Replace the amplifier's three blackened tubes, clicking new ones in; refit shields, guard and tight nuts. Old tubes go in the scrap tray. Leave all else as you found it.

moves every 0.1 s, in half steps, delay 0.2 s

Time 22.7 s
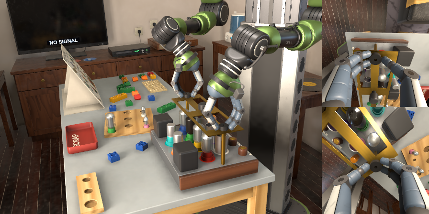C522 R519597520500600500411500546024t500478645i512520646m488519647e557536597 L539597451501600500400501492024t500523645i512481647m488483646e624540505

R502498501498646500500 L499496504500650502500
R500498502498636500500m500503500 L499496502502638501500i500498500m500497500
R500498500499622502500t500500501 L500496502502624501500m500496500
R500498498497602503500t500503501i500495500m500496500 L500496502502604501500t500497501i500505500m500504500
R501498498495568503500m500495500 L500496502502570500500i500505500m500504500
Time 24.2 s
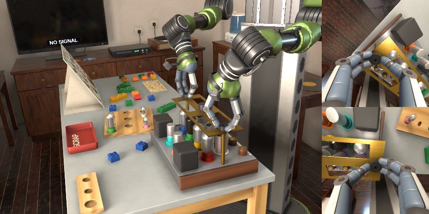C522 R519597520499600501438499578017t500482644i512516645m488516646e559534601 L539597451502600500406502535017t500519644i512484646m488485645e621540502

R502496501500404498500t500503499i500498499m500498499 L501496498497404505500t500497499i500503499m500502499
R502496501500454498500t500499500i500501500m500501500 L502498500497454505500t500501500i500499500m500499500
R502496501500522500500t500498500i500502500m500502500 L502498500499522502500t500502500i500498500m500498500
R502498500502578500500t500497500i500503500m500503500 L502498501498578500500t500503500i500497500m500497500
R502498500502618500500 L500498502500618500500
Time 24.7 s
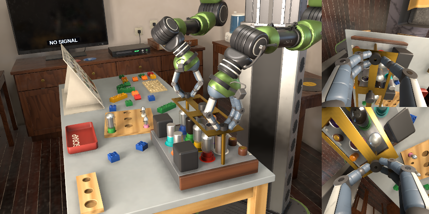C522 R519597520500600499402500521020t500480645i512517646m488518646e553537593 L539597451500600500406500467021t500521645i512483646m488484646e626540507

R502500500500640500500 L499498502500640500500
R500500502498648500500i500502500m500502500 L499498502500648502500
R500498502498650500500t500501501i500499501m500498501 L499496502501650504500t500502501i500502501m500502501
R498496500498640500500t500503501i500497501m500496501 L500496502503640503500i500504501m500503501
R500496500496626501500 L500496502502626501500i500505500
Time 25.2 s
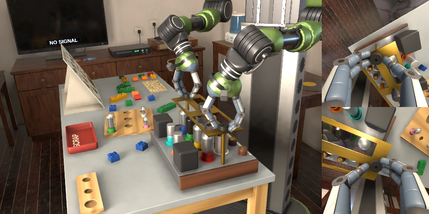C522 R519597520500600501448499585026t500478645i512520646m488521646e561533605 L539597451501600499411501546026t500524645i512480646m488481646e618539499

R500496498497608503500t500501500i500500499m500499500 L500498502502610500500t500495499i500503499m500502499
R501498498495574503500t500505498i500497499m500497498 L500498502502576500500t500488496i500507497m500506497
Rt500512495i500493497m500492496 Lt500483494i500511495m500510496
R502498500t500514495i500491497m500489496 Lt500485495i500513495m500511496
R502498500498506500500t500508497i500493498m500492498 L501496504t500486495i500514495m500511496
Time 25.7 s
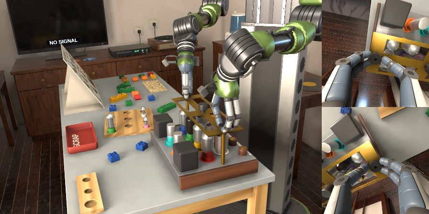C522 R518597520500600501521499598020t500481645i512517646m488518646e558529615 L539597451500600500468500595019t500520644i512483647m488485646e609537492

Rt500509497i500492497m500491497 L500496502500502500500
Ri500491497m500490497
Rt500510496i500490497
Rt500512496i500489497m500488496
R502498501500482500500t500514495i500488496m500487496 L500496502500482500500
R502498501500452500500 L500496502498450500500
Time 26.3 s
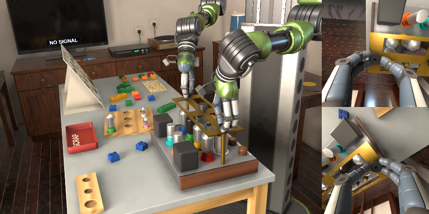C522 R518597519500600500525500597017t500482644i512516646m488517646e557529615 L539597451500600500472500596017t500519644i512483647m488486646e609537491

R502498501500422500500 L499496502499420502500
R502498501500394500500 L498496500499392502500
R504498501498374500500 L498496500500374502500t500490497i500512496m500509497
R504498501498358499500 L500496500500360502500t500492498i500510497m500507498
R504498501498352499500 L500496498500354502500i500510496
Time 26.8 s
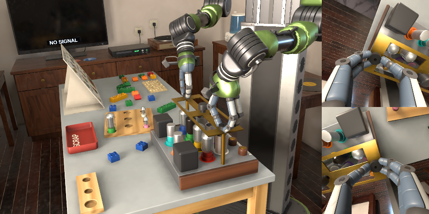C522 R519597520499600501475499597016t500482645i512516646m488516646e561531608 L539597451501600500428501569018t500519644i512483647m488486646e616539497

R502498501499352496500 L500498498499354502500t500491497
R502498501500356498500 L500498498499356502500
R502496501500382498500t500507497i500494498m500494498 L500496498499382502500t500495499i500505499m500503499
R502498501500422498500t500501500i500500501m500499500 L500496498499422502500t500499500i500499500m500499500
R502498501501482498500t500499500i500501500m500501500 L500498498499482502500t500501500i500498500m500498500
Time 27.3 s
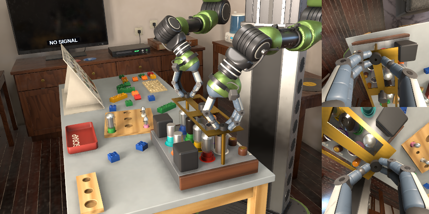C522 R519597520499600499406499533017t500482645i512516646m488516646e555537595 L539597451501600501402501479018t500520645i512483647m488486646e625540506

R502498500502546500500t500498500i500502500m500503500 L502498500498546500500t500503500i500498500m500498500
R502498500500598500500t500497500i500504500m500504500 L502500501498598500500t500504500i500497500m500498500
R502498500500630500500t500497500i500504500 L502500501500630500500
R502498500500644500500 L501498504500646502500t500500499
R500498500498650500500i500502500m500503500 L501498504500650502500t500499500m500498500
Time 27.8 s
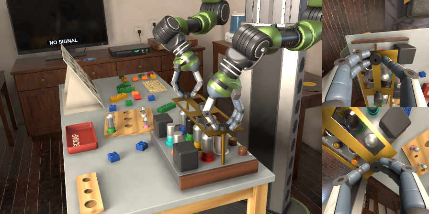C522 R519597520500600500417499556025t500478645i512520646m488520647e557535597 L539597451501600499400501505026t500524645i512479647m488482647e623540504

R500498500498646500500t500499500i500502500 L499496504500648502500i500498499m500496499
R500498502496634501500 L499496502502634501500m500496500
R500498500497620503500t500499500 L500496502502620501500t500501500i500499500
R500496498497596503500t500504500i500495500m500494500 L500498502502596500500t500496500i500504500m500504500
R499496496495562503500i500495500 L503498503502564500500m500504500
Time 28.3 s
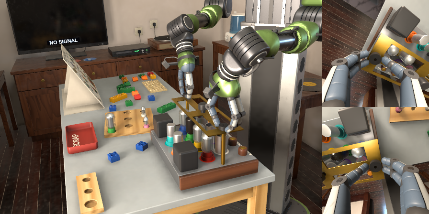C522 R519598520501600502499498600029t500476645i512523646m488523647e560530611 L539597451500600499447501585029t500523645i512477646m488478646e613538494

R501496498496518501500 L502498501502520500500i500505500m500504500
R504498501498470500500t500504500i500496500m500499499 L502498501500470500500t500496500i500505500m500504500
R504498501500432500500t500501500i500499500m500497499 L502498501500430500500t500499500i500501500m500501500
R504500501500402500500t500505498i500496499m500494498 L502500500500400500500t500493497i500505498m500505498
R504498499498378500500t500507497i500495498m500493498 L500500500500376500500t500486494i500510496m500510496
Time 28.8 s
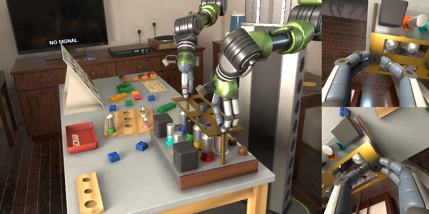C522 R518597520500600501509499600020t500480645i512517647m488519647e559530613 L539597451500600500457500590021t500520645i512481647m488482647e611537493

R504498499498360499500m500495498 L500498500500362500500t500484493i500512495m500511496
R504498499498352499500t500510497i500495498m500494498 L500498498499352502500i500511496m500509497
R504498499498350499500t500511496i500494498m500493498 L501498498499352502500t500484494m500509497
R504498501498354499500t500512496i500493498m500492498 L501496498499354502500i500511496
R502496501500374498500t500507498i500496499m500495499 L501496498499372504500t500490497i500507498m500506498
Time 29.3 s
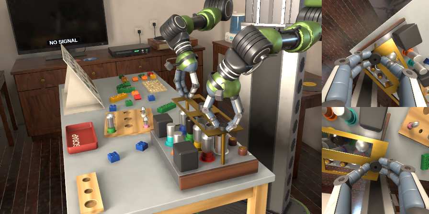C522 R519597520499600500427499569018t500481645i512516646m488517646e559534600 L539597451502600500402502521018t500518644i512483646m488485645e622540503

R502496501501412498500t500501500i500499500m500499500 L501496498497412505500t500498500i500501500m500501500
R502498501501468498500t500498500i500501500m500501500 L501498498497468503500t500501500i500499500m500499500
R502498500501534498500t500497500i500502500m500502500 L502498500498534500500t500502500i500498500m500498500
R502500500500588500500t500496500i500504500m500503500 L502500501498588500500t500503500i500497500m500497500
R502500500500624500500t500497500 L502498501500624500500
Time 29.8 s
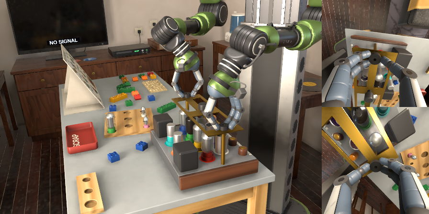C522 R519597520500600500403500525022t500479645i512518646m488519647e553537593 L539597451500600500404501471022t500521645i512481646m488483646e626540506

R502498500500642500500t500499500 L500498502500642502500t500501500
R500498500498648500500i500502500m500502500 L500496502500650502500t500500499
R500498500498648500500t500504501i500496500m500495500 L500496502501650504500t500501500i500505500m500504500
R499498502499636502500 L500496502501638504500i500505500
R500496500497622503500t500504500 L500498502502622501500t500502501m500504501
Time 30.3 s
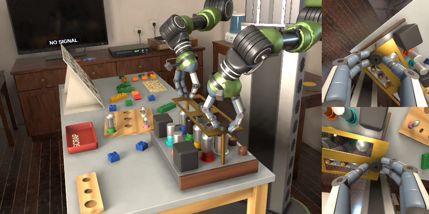C522 R519598520500600502461498592025t500478645i512521646m488520647e561532605 L539597451501600499419501559026t500523645i512479646m488481646e618539499

R500496498497602503500t500502499i500499500m500499499 L501498504502602500500t500498500i500501500m500501500
R500496498495568503500t500509497i500496499m500495498 L499498504502568500500t500492498i500504498m500504498
Rt500513495i500492497m500491496 Lt500486495i500509496m500508496
Rm500489496 Lt500485494i500512495m500511495
Ri500492497m500487496 L500496502500504500500t500488495i500513495
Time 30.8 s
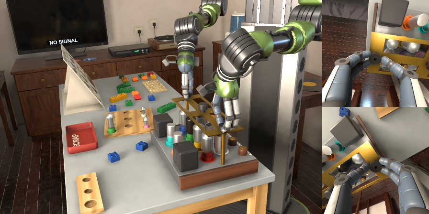C522 R518597519500600501523500597019t500482645i512517646m488518647e557529615 L539597451500600500470500595019t500519644i512482646m488485646e609537492

R502496500m500488496 Lt500488496i500514495m500512496
hold
Lm500511496
Rt500512496i500490497m500486496
R502498501500476500500t500514495i500489496m500485495 L498498500500476500500
R502498501500446498500t500515494i500488496m500484494 L498498500500444500500
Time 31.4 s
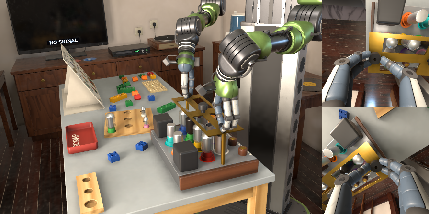C522 R518597519499600500525500597018t500482645i512516646m488518647e557529615 L539597451500600500472500596018t500518644i512482646m488485646e609537491

R502498501500416498500 L498496500498412500500
R504496499500390498500t500511496i500492497m500488495 L498496500498386500500
R504496499498370499500m500488496 L498496500498368500500
R504496499498356499500t500514495i500491496m500487495 L498498499499356502500t500489496i500512496m500510496
R504496501498352499500t500511496i500493497m500489496 L500498498499352502500t500490497i500511497m500509497
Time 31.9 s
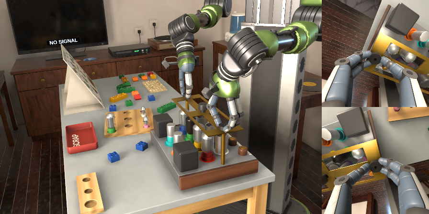C522 R519597520500600501471499596018t500481645i512516646m488517647e561532607 L539597451501600500425501567018t500519644i512483646m488486646e616539497

R504496501498354499500 L500498498499354502500t500491497i500510497m500508497
R504496501498358499500t500510497i500493498m500490497 L501498496499360502500
R504496501500388498500t500505499i500497499m500495499 L499498496497390505500t500496499i500504499m500503499
R502496501500430498500t500499500i500501500m500501500 L499498496497432505500t500500499i500499500m500499500
R502498501501496498500t500498500i500501500m500501500 L501498498497496503500t500501500i500498500m500498500
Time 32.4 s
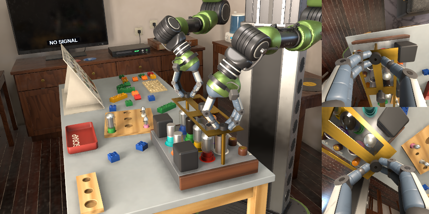C522 R519597520499600499405500531019t500481645i512516646m488518647e554537594 L539597451501600501403501477019t500520644i512483646m488485646e625540506

R502498500502558500500t500497500i500502500m500502500 L504498499498558500500t500503500i500498500m500498500
R502498500502606500500t500496500i500503500m500503500 L504500501500606498500t500503500i500498499
R502498500500634500500t500498499m500503499 L502500501500634500500
R502498500498646500500i500503499 L501498504500646502500
R500498502498650500500t500499500i500502500m500502500 L499496504500650502500
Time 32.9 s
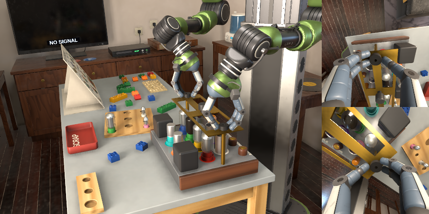C522 R519597519500600501420499560027t500477645i512520646m488521647e557535598 L539597451502600499400502509025t500523644i512479646m488482646e623540504

R500498502498642500500i500502500 L501496504502644501500t500499500
R500498502498630500500m500501500 L500496502502632501500i500499500m500497499
R500498500497616503500m500499500 L500498502502618501500t500502501i500499500m500498500
R500498498497590503500t500504501i500496501m500494500 L500498502502592501500t500498502i500503501m500503501
R499496496495556503500m500495500 L501498504502558500500t500498501m500503501
